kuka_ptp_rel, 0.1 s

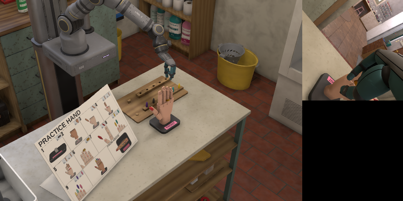R joints -16 38 15 90 -73 40 83, 590 171 192, 11 -19 -97, 98 -11 14, 6, tips 13 26 104, 13 53 105, 5 37 62. Torso joints 592. Base. Camera 1618 -879 1251, -57 52 -63, 67 74 0

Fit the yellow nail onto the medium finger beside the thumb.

PTP_REL {A1 -3.52, A2 3.51, A3 -0.12, A4 -3.32, A5 -0.16, A6 4.03, A7 0.25}
GRIP(6.4)
